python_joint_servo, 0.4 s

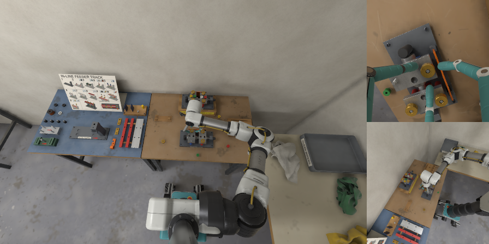R joints 67 29 -86 107 69 -89 129, 520 -35 114, 0 0 -100, 62 -78 0, 44, tips 0 -27 200, 23 14 200, -25 19 201. Torso joints 488. Base. Camera 41 -3 1173, 45 3 -89, 5 -100 0
arm.servo_j([1.174, 0.501, -1.496, 1.869, 1.198, -1.560, 2.255])
arm.gripper.move(0.044)
arm.move_thumb(0.000, -0.027, 0.200)
arm.move_index(0.023, 0.014, 0.200)
arm.move_middle(-0.025, 0.019, 0.201)
torso.move(0.488)
base.move(0.000, 0.000, 0.000)

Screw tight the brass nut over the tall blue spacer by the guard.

arm.servo_j([1.175, 0.499, -1.496, 1.870, 1.199, -1.563, 2.257])
arm.gripper.move(0.041)
arm.move_index(0.023, 0.014, 0.199)
arm.move_middle(-0.023, 0.014, 0.200)
